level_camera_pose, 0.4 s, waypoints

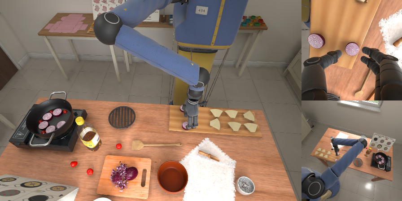R 201 889 582, -1 100 0, 17 0 -99, 57, tips 0 -40 176, 15 39 178, -15 39 178. Base. Camera 970, -2 77 64, 100 3 0
R550722396499600500517500401057t500500500i500500500m500500500 B500500500

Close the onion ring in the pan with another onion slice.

R550733395499600499517499401062t500498500i500503500m500503500
